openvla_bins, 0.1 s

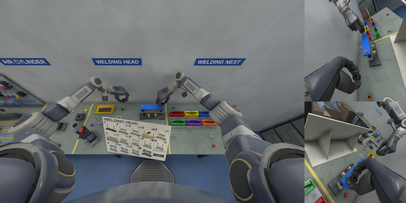R 78 15 756, 0 58 81, -94 27 -19, 20, tips 15 30 124, 24 64 125, 6 65 125, -10 42 56, -22 42 51. L -216 -11 759, 0 58 81, -91 33 -24, 20, tips 15 -29 124, 24 -64 125, 6 -64 125, -10 -42 56, -22 -42 51. Base. Head 0 54. Camera 821, 0 -58 -81

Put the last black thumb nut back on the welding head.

128 128 128 128 128 128 13 128 128 128 128 128 128 128 128 128 128 128 128 128 128 128 138 129 127 128 137 140 14 128 128 128 128 128 128 128 128 128 128 128 128 128 128 128 128 128 128 128 128
